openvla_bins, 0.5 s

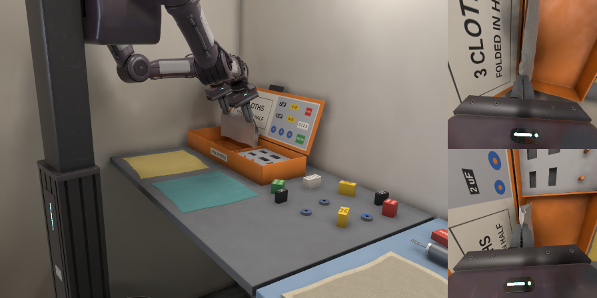R 98 -117 1547, 29 85 44, -80 46 -37, 2. L 10 -160 1685, 29 85 43, -81 46 -37, 2. Base. Camera 1278, 1 -96 -29

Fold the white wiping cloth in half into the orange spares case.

128 134 130 128 128 128 4 128 134 130 128 128 128 0 128 128 128
